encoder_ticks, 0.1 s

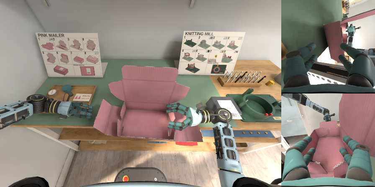R joints -9 12 14 106 -80 98 -165, 368 -141 903, 6 99 -9, 99 -7 -10, 78, tips 18 -49 132, 19 45 133, -19 40 133, -19 -45 133. L joints 54 79 -85 90 -22 65 -129, 405 267 873, 4 -91 -41, -25 -41 88, 59, tips 18 38 131, 19 -37 131, -19 -38 131, -19 37 131. Torso joints 677. Base. Head 0 51. Camera 126 1 1372, 63 0 -78, 0 -100 0
1947,2183,2213,3254,1135,3157,170,78,18,-49,132,19,45,133,-19,40,133,-19,-45,133,2665,2946,1077,3076,1794,2789,578,59,18,38,131,19,-37,131,-19,-38,131,-19,37,131,677,0,0,2048,2049,2628

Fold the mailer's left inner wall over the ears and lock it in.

1952,2176,2212,3237,1131,3160,147,71,18,-45,132,19,41,132,-19,40,132,-19,-41,132,2665,2944,1077,3074,1793,2790,579,59,18,38,131,19,-38,131,-19,-38,131,-19,37,131,677,0,0,2048,2049,2628
